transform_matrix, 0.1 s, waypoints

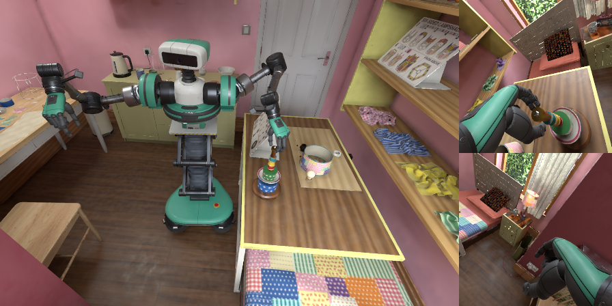R 416 -411 1208, 0 17 -99, 100 10 1, 39, tips 15 10 125, 15 83 126, 6 44 74, -10 40 66, -21 39 59. L 352 421 1079, -2 1 -100, -88 -47 1, 35, tips 16 -22 124, 24 -72 125, 6 -72 126, -10 -39 62, -21 -39 57. Base. Camera 1147 172 1705, -77 4 -64, 2 100 3
right matrix: -0.097 0.995 -0.003 0.416 0.981 0.096 0.166 -0.411 0.165 0.013 -0.986 1.208; gripper: 0.039; thumb: 0.015 0.010 0.125; index: 0.015 0.083 0.126; middle: 0.006 0.044 0.074; ring: -0.010 0.040 0.066; little: -0.021 0.039 0.059
left matrix: 0.471 -0.882 -0.020 0.352 -0.882 -0.471 0.010 0.421 -0.019 0.013 -1.000 1.079; gripper: 0.035; thumb: 0.016 -0.022 0.124; index: 0.024 -0.072 0.125; middle: 0.006 -0.072 0.126; ring: -0.010 -0.039 0.062; little: -0.021 -0.039 0.057
base: 0.000 0.000 0.000

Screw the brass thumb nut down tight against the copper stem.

right matrix: -0.100 0.995 -0.011 0.416 0.980 0.100 0.173 -0.411 0.173 0.006 -0.985 1.209; index: 0.015 0.084 0.126
left matrix: 0.974 -0.228 -0.013 0.354 -0.228 -0.974 0.011 0.421 -0.015 -0.008 -1.000 1.079; index: 0.024 -0.073 0.126; middle: 0.006 -0.071 0.125; ring: -0.010 -0.039 0.065; little: -0.022 -0.039 0.060
base: -0.001 0.000 0.000
